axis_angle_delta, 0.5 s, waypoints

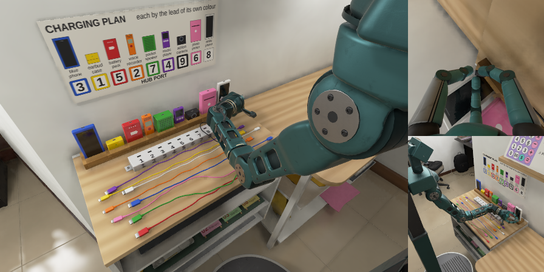R 623 -286 49, 64 -57 -52, 27 79 -54, 14, tips 0 -15 153, 12 7 152, -14 8 152. Base. Camera 10 283 592, 61 -42 -67, -55 -83 1

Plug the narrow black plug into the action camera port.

position: 0.2 0.3 -0.1; rotation: 0.04 0.16 0.99 11.5; gripper: 1.6; thumb: 0.0 0.0 0.0; index: 0.4 0.2 0.2; middle: 0.0 0.0 0.0
base: 0.0 0.0 0.0
